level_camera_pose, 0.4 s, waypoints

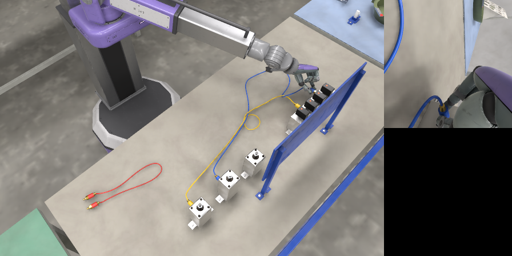R 445 1004 788, 44 68 -59, 79 2 61, 0, tips 15 38 123, 16 62 122, 7 33 70, -8 29 64, -17 31 56. Base. Camera 1053, -4 85 52, 100 4 0
R611751447544568441579502561000t500500500i500500500m500500500r500500500l500500500 B500500500

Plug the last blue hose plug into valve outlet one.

Rt504527486i504475491r500500499l501500501
